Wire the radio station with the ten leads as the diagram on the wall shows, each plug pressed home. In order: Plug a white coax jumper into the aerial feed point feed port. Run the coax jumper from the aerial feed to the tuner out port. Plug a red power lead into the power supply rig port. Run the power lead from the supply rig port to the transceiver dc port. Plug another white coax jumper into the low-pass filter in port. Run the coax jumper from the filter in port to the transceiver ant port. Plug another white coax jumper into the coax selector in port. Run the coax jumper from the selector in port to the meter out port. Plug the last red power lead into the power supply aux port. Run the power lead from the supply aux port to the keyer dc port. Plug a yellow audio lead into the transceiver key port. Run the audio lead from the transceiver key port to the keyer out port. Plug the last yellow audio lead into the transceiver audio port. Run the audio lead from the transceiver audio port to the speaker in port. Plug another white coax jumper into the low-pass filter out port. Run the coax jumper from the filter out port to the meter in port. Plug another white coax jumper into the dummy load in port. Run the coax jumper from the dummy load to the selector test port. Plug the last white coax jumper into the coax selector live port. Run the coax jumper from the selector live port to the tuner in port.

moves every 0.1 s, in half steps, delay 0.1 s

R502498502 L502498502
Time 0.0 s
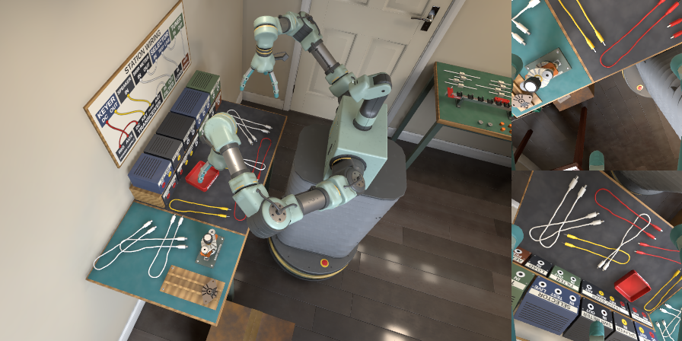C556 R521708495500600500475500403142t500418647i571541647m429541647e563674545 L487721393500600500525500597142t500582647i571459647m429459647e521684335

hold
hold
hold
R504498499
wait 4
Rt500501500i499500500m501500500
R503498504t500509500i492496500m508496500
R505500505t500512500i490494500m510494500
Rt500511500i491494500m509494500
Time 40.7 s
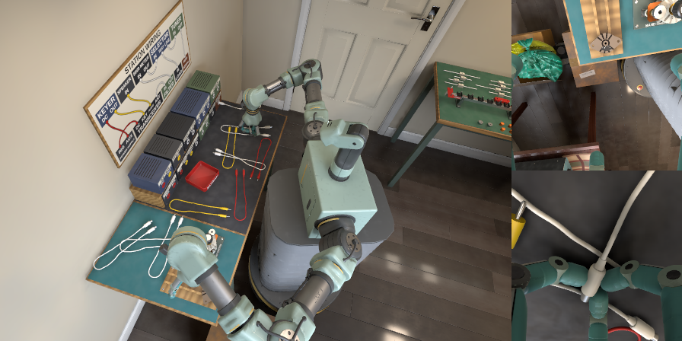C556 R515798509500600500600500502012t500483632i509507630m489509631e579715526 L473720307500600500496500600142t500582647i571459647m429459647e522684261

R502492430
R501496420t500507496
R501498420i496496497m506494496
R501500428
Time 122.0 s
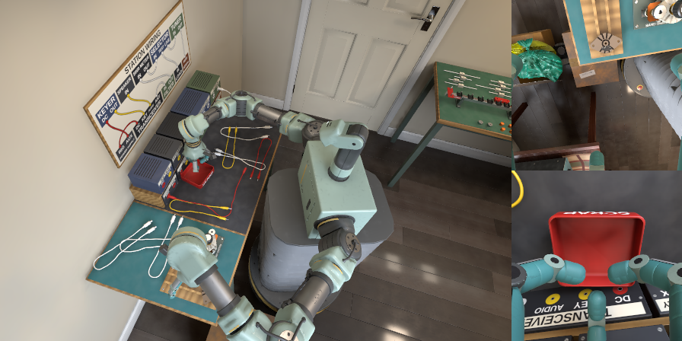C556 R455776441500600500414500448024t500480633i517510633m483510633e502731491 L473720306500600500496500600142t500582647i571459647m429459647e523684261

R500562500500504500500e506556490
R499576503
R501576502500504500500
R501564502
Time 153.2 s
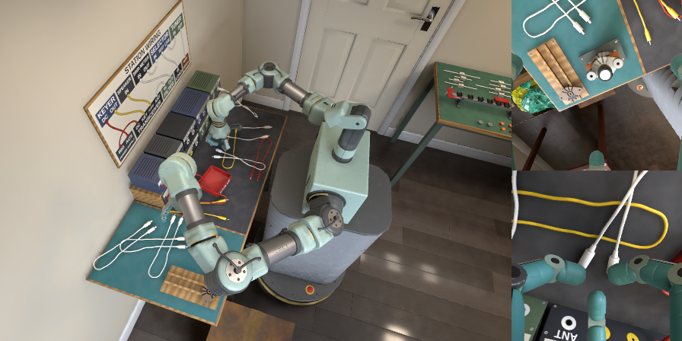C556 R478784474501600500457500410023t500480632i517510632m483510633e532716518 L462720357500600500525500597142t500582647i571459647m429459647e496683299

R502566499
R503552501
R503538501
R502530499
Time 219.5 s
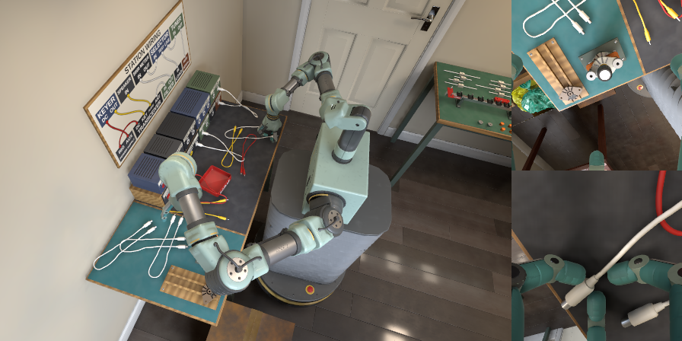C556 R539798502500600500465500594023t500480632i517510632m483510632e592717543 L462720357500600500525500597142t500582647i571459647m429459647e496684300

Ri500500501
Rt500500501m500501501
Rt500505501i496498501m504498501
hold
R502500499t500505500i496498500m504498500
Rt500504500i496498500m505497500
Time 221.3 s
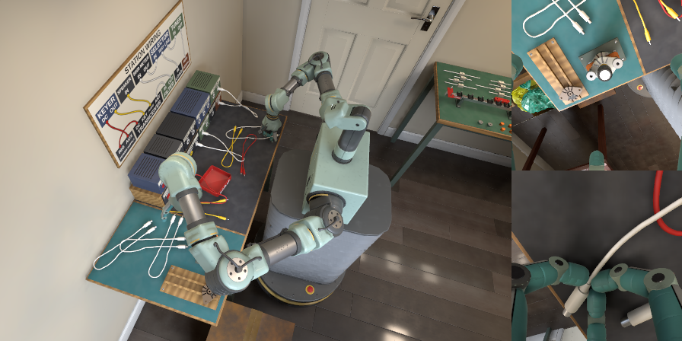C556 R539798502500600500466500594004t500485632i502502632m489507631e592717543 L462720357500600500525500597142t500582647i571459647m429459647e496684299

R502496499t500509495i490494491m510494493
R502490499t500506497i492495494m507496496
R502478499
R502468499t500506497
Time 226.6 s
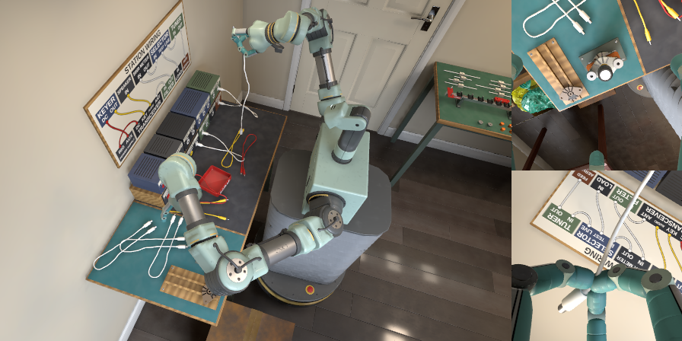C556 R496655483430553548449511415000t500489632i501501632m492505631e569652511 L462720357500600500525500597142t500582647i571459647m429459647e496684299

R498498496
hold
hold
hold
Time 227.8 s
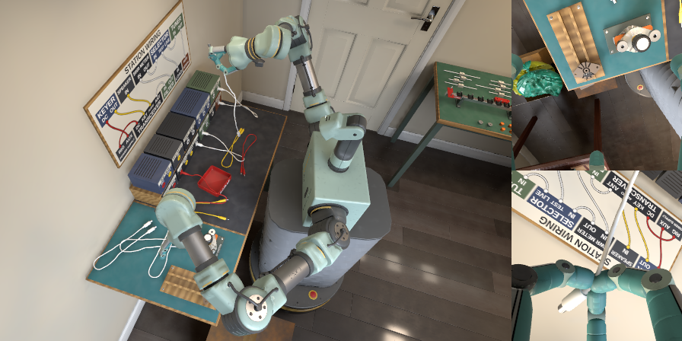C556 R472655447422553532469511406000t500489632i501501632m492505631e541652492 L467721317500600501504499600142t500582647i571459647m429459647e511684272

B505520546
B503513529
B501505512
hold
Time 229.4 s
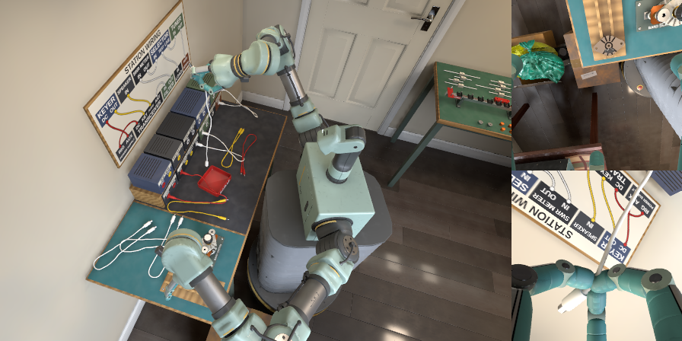C556 R467655436420553526476511404000t500489632i501501632m492505631e530652482 L471720305500600500497500600142t500582647i571459647m429459647e520684260

hold
hold
hold
hold
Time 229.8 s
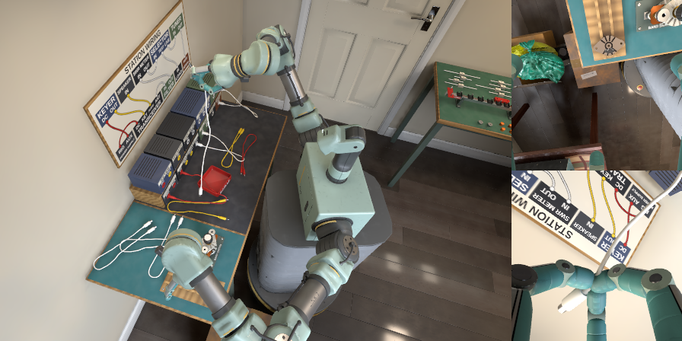C556 R467655436420553526476511404000t500489632i501501632m492505631e530652482 L471720305500600500497500600142t500582647i571459647m429459647e520684260

hold
hold
hold
hold
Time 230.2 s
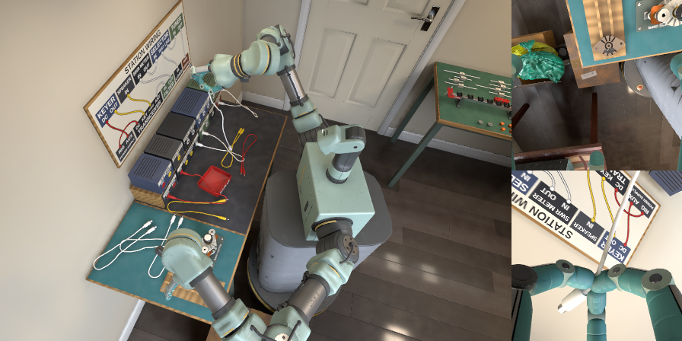C556 R467655436420553526476511404000t500489632i501501632m492505631e530652482 L471720305500600500497500600142t500582647i571459647m429459647e520684260

hold
hold
hold
hold
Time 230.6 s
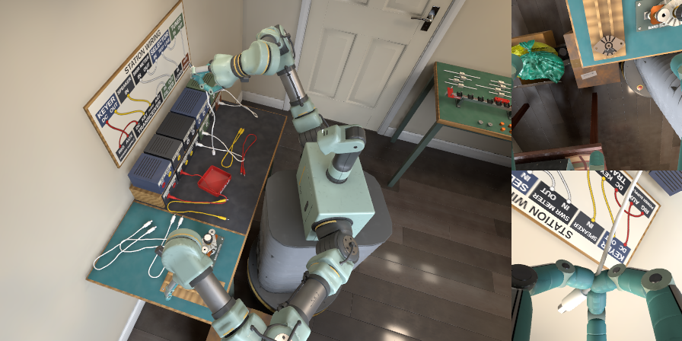C556 R467655436420553526476511404000t500489632i501501632m492505631e530652482 L471720305500600500497500600142t500582647i571459647m429459647e520684260

hold
hold
hold
hold
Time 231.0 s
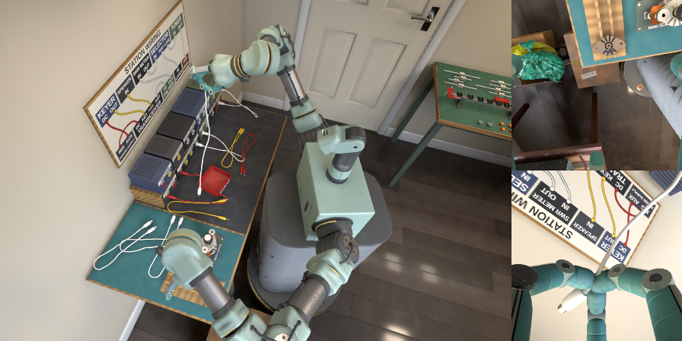C556 R467655436420553526476511404000t500489632i501501632m492505631e530652482 L471720305500600500497500600142t500582647i571459647m429459647e520684260

hold
hold
R508498499
R514498496
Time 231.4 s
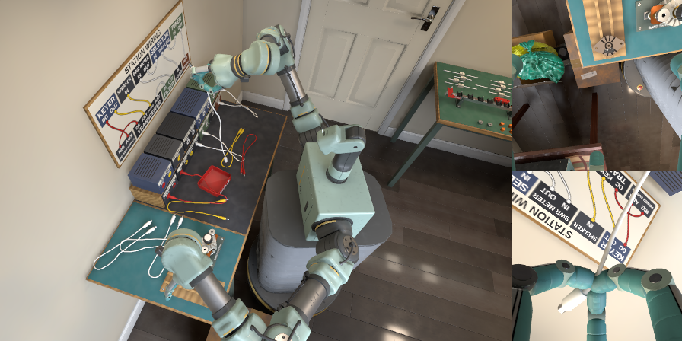C556 R467655436420553526476511404000t500489632i501501632m492505631e530652482 L471720305500600500497500600142t500582647i571459647m429459647e520684260

R527498490500500502500
R540500486501500504500
R553506479
R563516476
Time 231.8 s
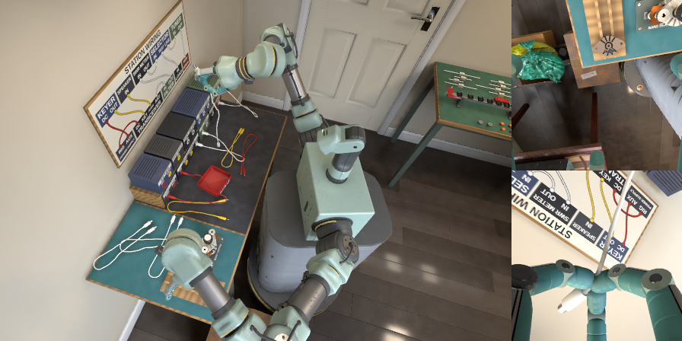C556 R474655433419552526475511404000t500489632i501501632m492505631e534649482 L471720305500600500497500600142t500582647i571459647m429459647e520684260

R565530474
R561544476
R555556479497500496500t500512491i483490484m515491487
R550566484497500492500t500512492i484491485m514492488e512494498
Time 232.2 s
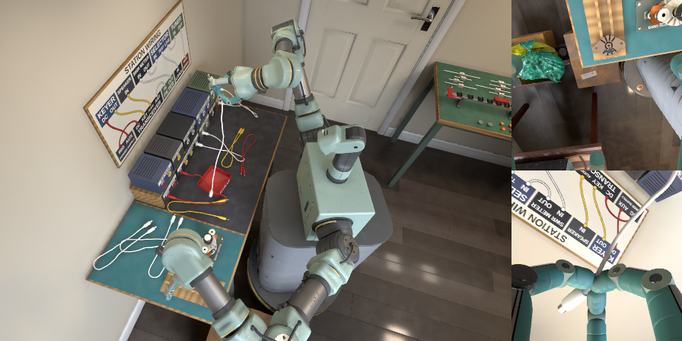C556 R484663428419552526476510404000t500489632i501500632m492505631e540646481 L471720305500600500497500600142t500582647i571459647m429459647e520684260

R543572493496500490500t500513491i482490483m516491486e503504506
R534580509496500488500t500515489i480489480m518490484e493516517
R517586532496500485500t500516487i479488477m520489481
R502594554495500483500
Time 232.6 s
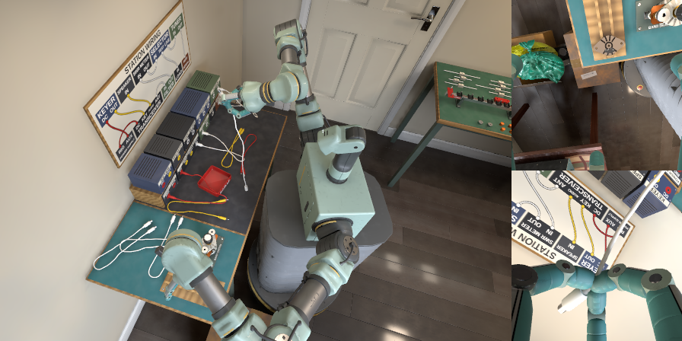C556 R489676429422557525476510403000t500489632i501501632m492505631e541647484 L471720305500600500497500600142t500582647i571459647m429459647e520684260

R488600579493500479500t500513491i482490483m516491486
R479606596492500477500t500511492i484491485m514492488
R472610604492500475500
R472614606492500475500
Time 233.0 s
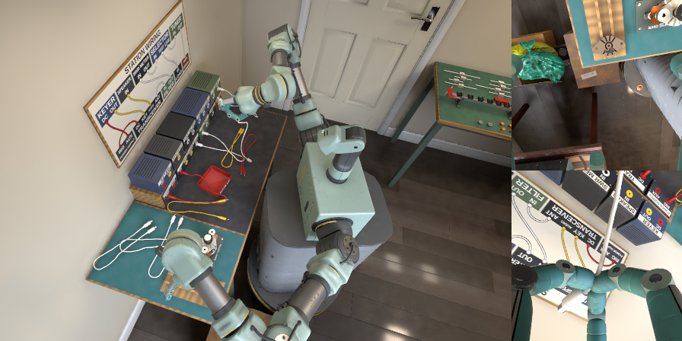C556 R485697446431569522478509403000t500489632i501501632m492505631e537663499 L471720305500600500497500600142t500582647i571459647m429459647e520684260

R475620599492500473500
R482626594491500471500
R487632587489502469500
R492636580489502467500
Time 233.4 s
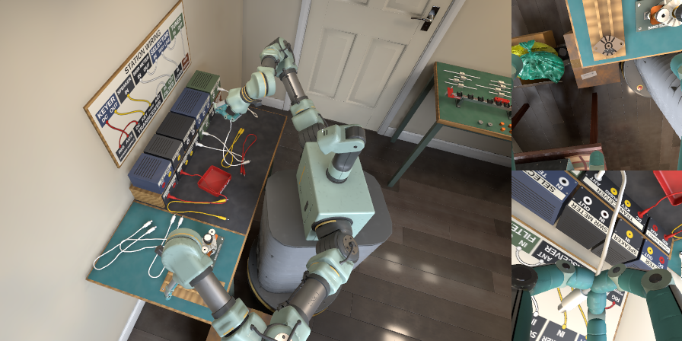C556 R482719462444581518479507403000t500489632i501501632m492505631e539687513 L471720305500600500497500600142t500582647i571459647m429459647e520684260

R494640576489500465500
R495642574488500463500t500512491i483490484m515491487
R495644574488500463500t500514490i481489481m517490485
R493640572489500465500t500515488i479488478m519489482
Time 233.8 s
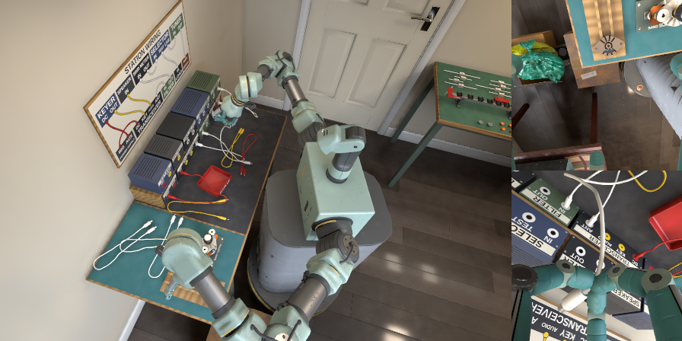C556 R481742473461591512480505402000t500489632i501501632m492505631e546704520 L471720305500600500497500600142t500582647i571459647m429459647e520684260

R484630567491500469500t500516487i479488477m520489481
R475616563492500475500
R462596553495500481500t500516488i479488478
R452574544496500486500
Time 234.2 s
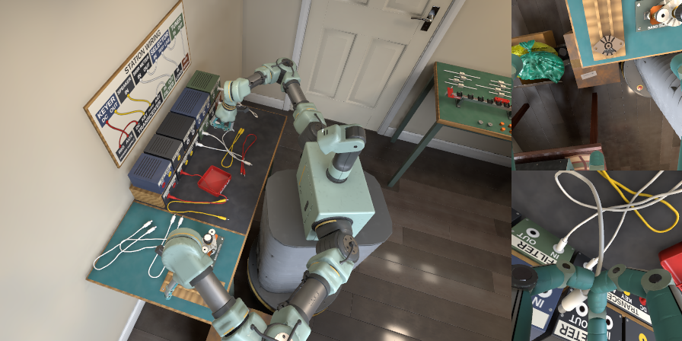C556 R477763484477597507480503402000t500489632i501501632m493505632e548712521 L471720305500600500497500600142t500582647i571459647m429459647e520684260

R450548530
R452530520
R465514511
R479506505t500513491i482490483m515491486
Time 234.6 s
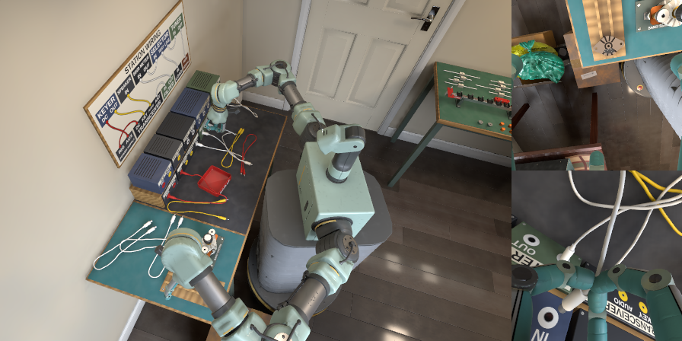C556 R469771489481598506481502402000t500490632i501501632m493505632e542713520 L471720305500600500497500600142t500582647i571459647m429459647e520684260

R490498504t500511493i484491486m513492488
Rt500511492
hold
Rt500512492
hold
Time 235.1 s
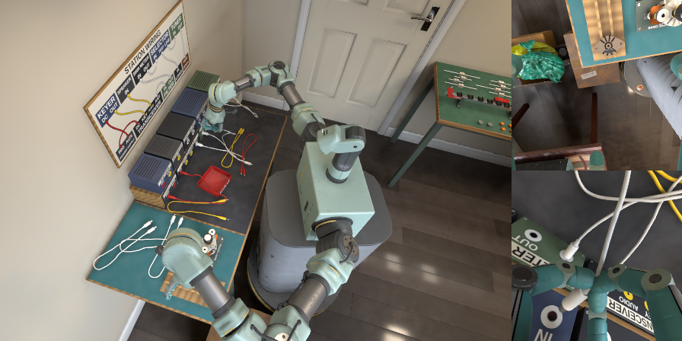C556 R468771490480598506481502402000t500489632i501501632m493505632e541713519 L471720305500600500497500600142t500582647i571459647m429459647e520684260

hold
Ri484490485
R502498498
R501496496
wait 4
R502496500
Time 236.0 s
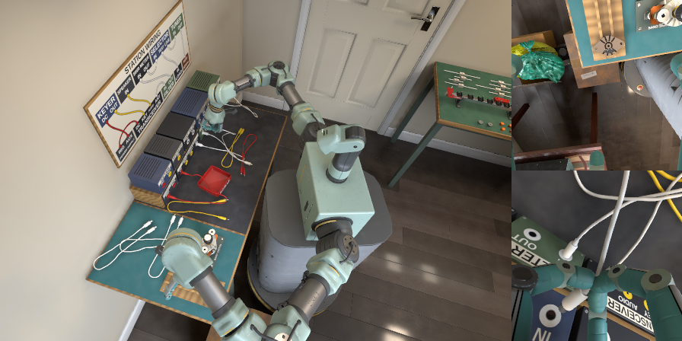C556 R467771489480598506481502402000t500489632i501501632m493505632e541713519 L471720305500600500497500600142t500582647i571459647m429459647e520684260

R500494502
R499492506
R497490509
R495488509
R495488509
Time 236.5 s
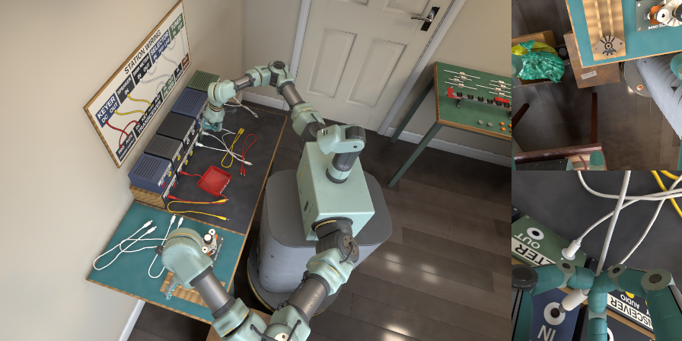C556 R467770491480598506480502402000t500489632i501501632m493505632e541713519 L471720305500600500497500600142t500582647i571459647m429459647e520684260

R493492505
R492498503
R492500501
R492502499
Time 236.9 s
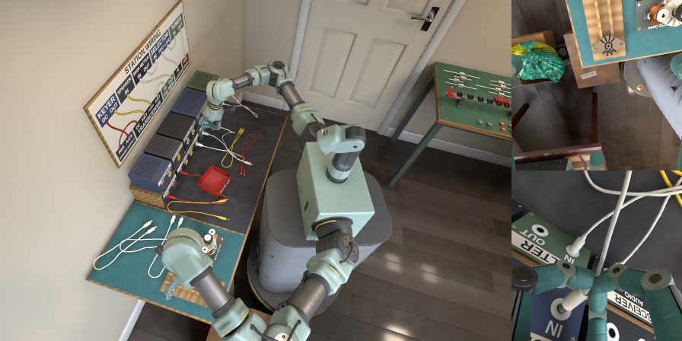C556 R465769491480598506481502402000t500489632i501501632m493505632e540712519 L471720305500600500497500600142t500582647i571459647m429459647e520684260

R492502499
R492504499
R492500499
R494498501
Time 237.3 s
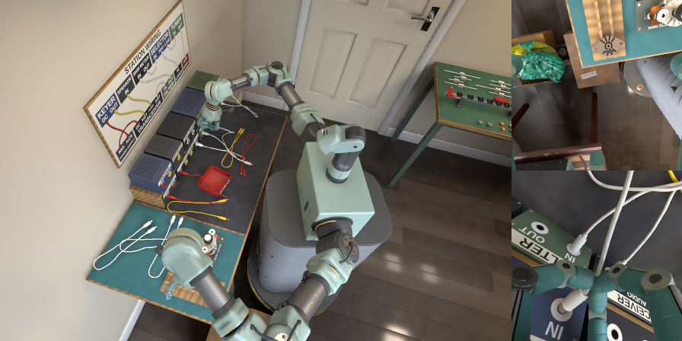C556 R463770492480598506480502402000t500489632i501501632m493505632e539713519 L471720305500600500497500600142t500582647i571459647m429459647e520684260

R496492503
R499488506t500513490i482489482m515490485
R499486506503500506500t500515489i480488480m517489483
R499486506504502514500t500516487i479487477m519488480
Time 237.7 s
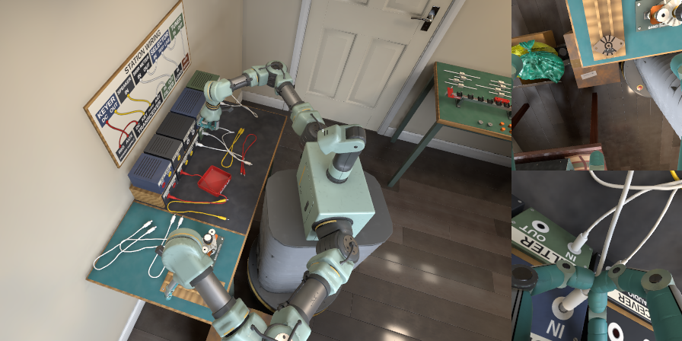C556 R463770492480598507481503402000t500489632i501501632m493505632e539712519 L471720305500600500497500600142t500582647i571459647m429459647e520684260

R499490504508504523500
R498492502509506531500
R498494502510506537500
R498494500508506537500
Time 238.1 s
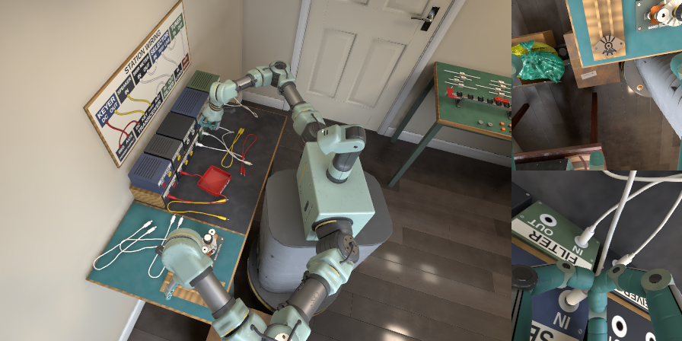C556 R463769493463592513477504403000t500489632i501501632m494505632e544714520 L471720305500600500497500600142t500582647i571459647m429459647e520684260

R496494501507504529500
R492494503505502521500
R490494504
R491494505t500514490i481489481m516490484
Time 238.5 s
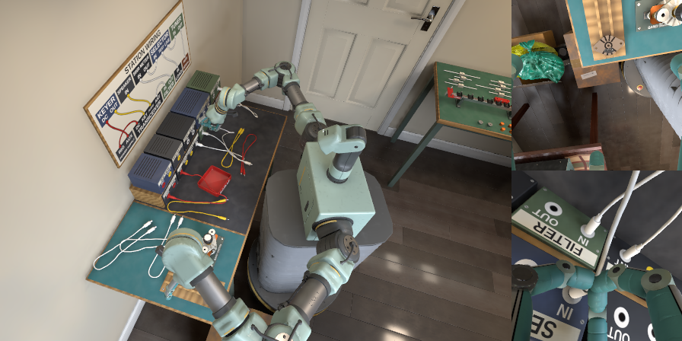C556 R462768493453587515476504403000t500489632i501501632m494504632e549715522 L471720305500600500497500600142t500582647i571459647m429459647e519684260

R491494505t500512492i484491485m513492488
Rt500509494i487492489m510494491
Rt500507496i490494493m506495494
R500498500500500500500t500504498i493496496m503497497
R500498502t500503498i494496496m502498497
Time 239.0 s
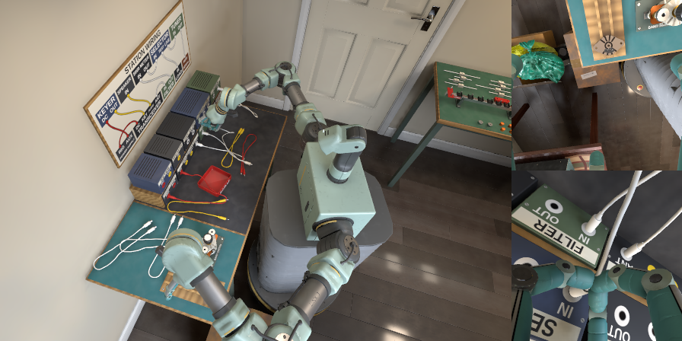C556 R462768492453587515476504403000t500489632i501501632m494505632e549716522 L471720305500600500497500600142t500582647i571459647m429459647e519684260

R500498502i494496496m502497497
R500496502t500504498
hold
hold
R500494502500502502500
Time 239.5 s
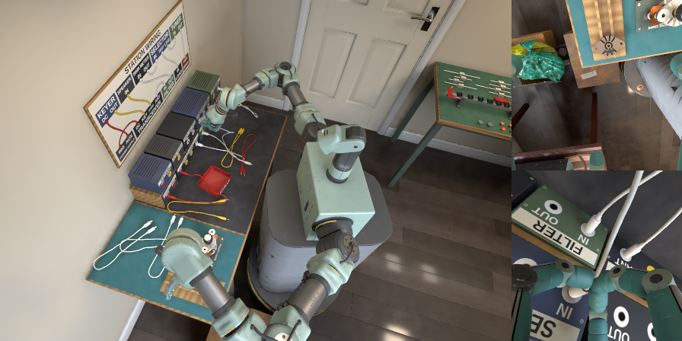C556 R462768492453587515476504403000t500489633i501501633m493505632e549716522 L471720305500600500497500600142t500582647i571459647m429459647e519684260

R499494504
R499492504
R497492505500502502500
R495492507501502504500
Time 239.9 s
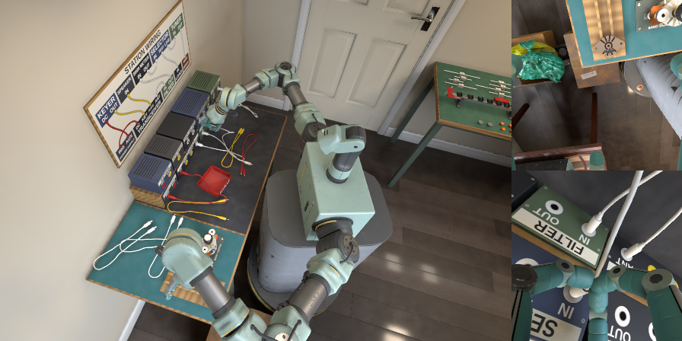C556 R462768493453587516475504403000t500489633i501501633m494505632e549716522 L471720305500600500497500600142t500582647i571459647m429459647e520684260

R493494507
R489494508
R487496506
R483496507
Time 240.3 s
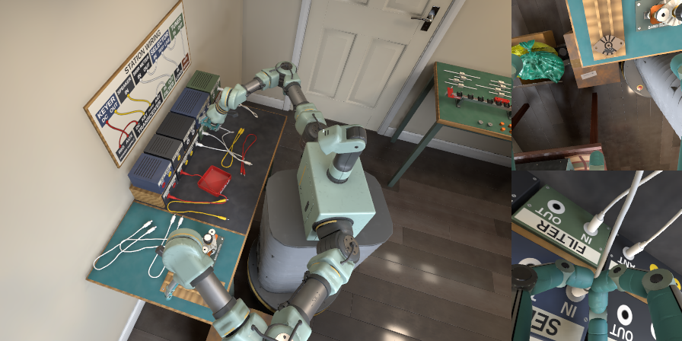C556 R462768493452586516474503403000t500488633i502501633m493505632e549716522 L471720305500600500497500600142t500582647i571459647m429459647e519684260

R481496507
R481496507
R481494509
R479494509
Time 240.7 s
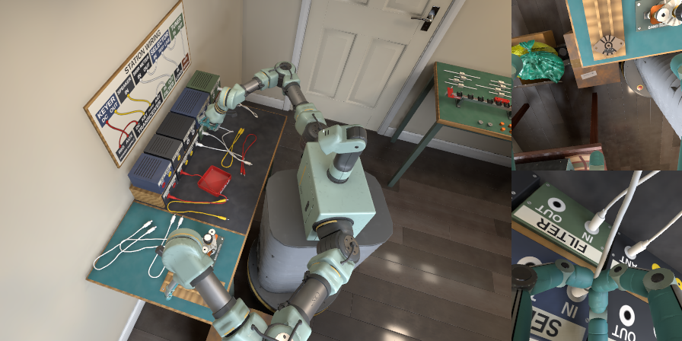C556 R461768494452586516474503403000t500488633i503502632m494505632e548716522 L471720305500600500497500600142t500582647i571459647m429459647e519684260

R475494510
R473494510
R471494511
R472496513t500506496i489495495m502496497
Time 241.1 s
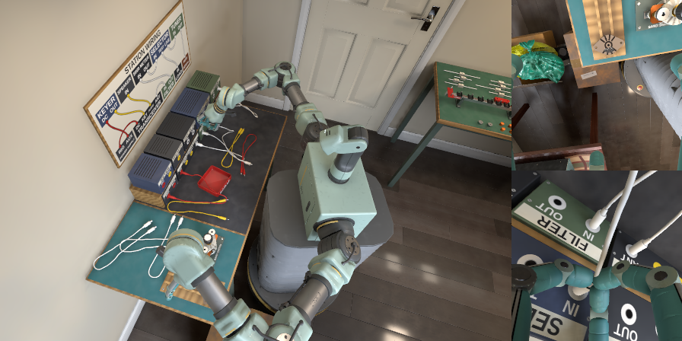C556 R460768494452587516474503403001t500487633i506501633m495506631e547715521 L472720305500600500497500600142t500582647i571459647m429459647e519684260

R498498502500500502500t500507496i488495494m503496497
Ri487494494m503495497
Rt500508496i486494493m504495496
hold
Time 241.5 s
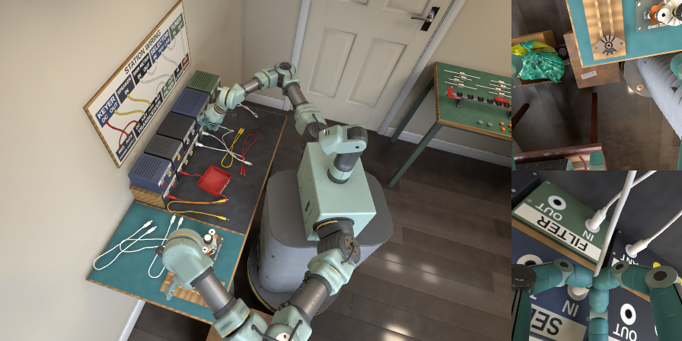C556 R460768494452586516474503403000t500487633i505501632m495505631e548716522 L471720305500600500497500600142t500582647i571459647m429459647e519684260

Rt500509495i486494492m506495495
Rt500509494i485493491m506494494
R494498503500500500500t500510494i485493490m507494493 E492500
E470500
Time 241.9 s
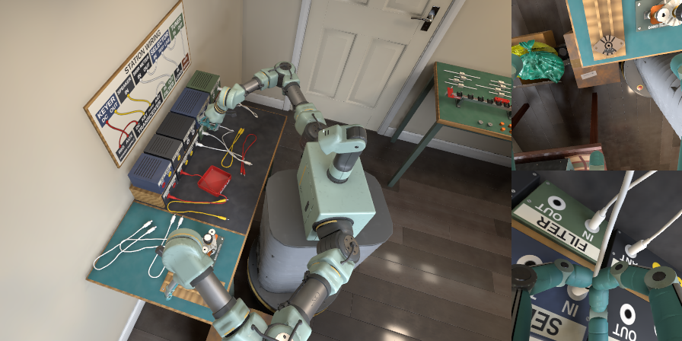C556 R460768493452586516474503403000t500488633i504501633m495505632e548716522 L471720305500600500497500600142t500582647i571459647m429459647e519684260

Rt500511493i484492489m508493492 E444500
Rt500511492i483492488m509493491 E431500
E440500
Rt500512492i482491487m510492490
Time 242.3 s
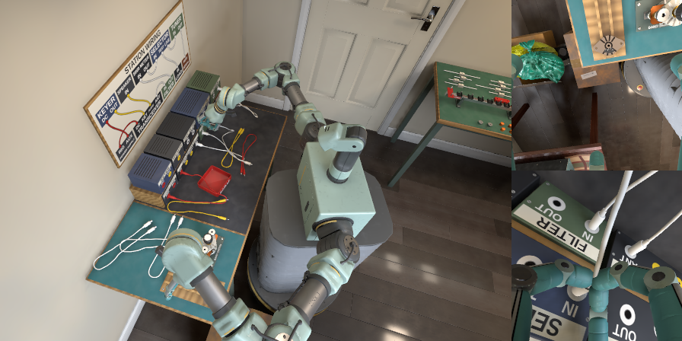C556 R461768494452587516474503403000t500488633i504501632m495505632e548716522 L471720305500600500497500600142t500582647i571459647m429459647e519684260

hold
Rt500513491i481491485m511491488
hold
Rt500514490i480490484m513491487
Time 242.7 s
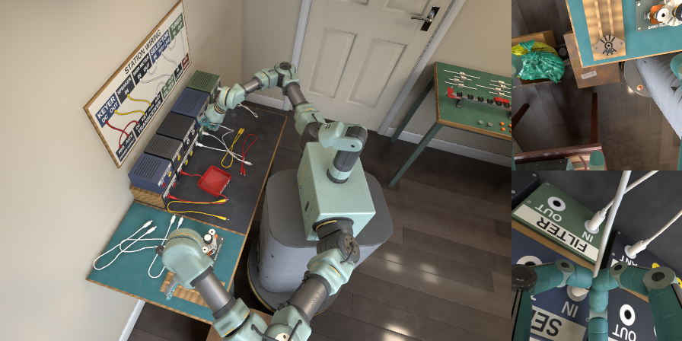C556 R461768494452587516474503403000t500489633i503501632m495505632e548716522 L471720305500600500497500600142t500582647i571459647m429459647e519684260

hold
Rt500515489i479490482m514490485
R496494502t500513491i482491485m511491488
R501494502501500502500t500505495i494498493m503497494
R503494501t500495499i508506499m492503500
Rt500492500i514509500m488505501
R505492497t500491501i515509502m488504502
R510488497i511506502m490503503
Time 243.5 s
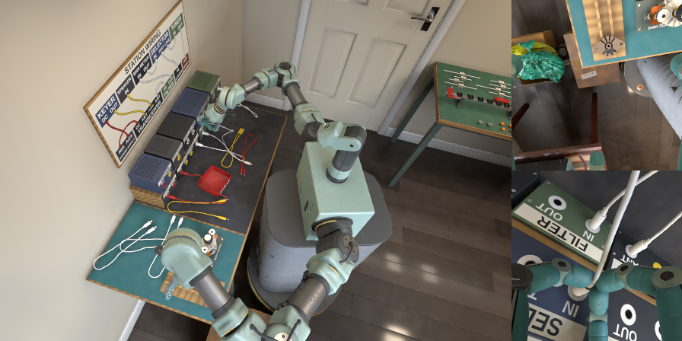C556 R460768494452586516474504403018t500481633i514508632m486509632e549716522 L471720305500600500497500600142t500582647i571459647m429459647e520684260

R517480494499500498500t500498500i504502501m495501501
R525472492498500492500t500501500m499501500
R540464487494500483500i499499500m501500500
R559460480489500470500
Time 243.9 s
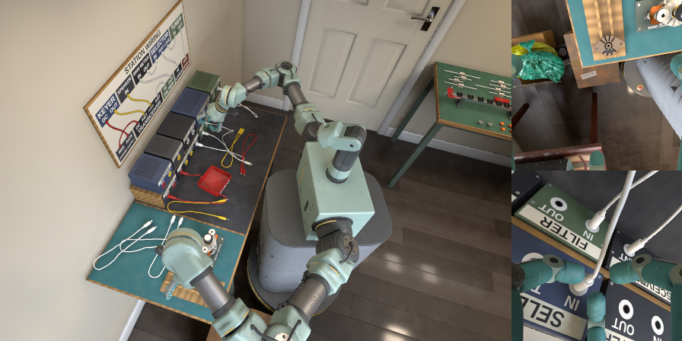C556 R463765493454587515474503403025t500480633i518511633m482510633e550715522 L471720305500600500497500600142t500582647i571459647m429459647e520684260

R579454474484500454500
R592452470481500440500
R588454470481500440500
R572460473485498447500
